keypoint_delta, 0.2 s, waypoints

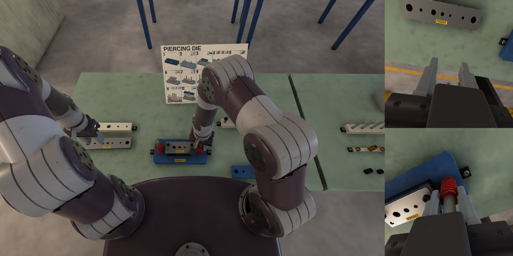R 39 787 341, 0 100 1, 97 0 -26, 31. L -380 673 317, 0 100 0, 100 0 1, 39. Base. Head -1 61. Camera 1727, 0 88 48, 100 0 0

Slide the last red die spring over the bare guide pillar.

R500501499491499503510499498 L500500500 B500500500 E500500
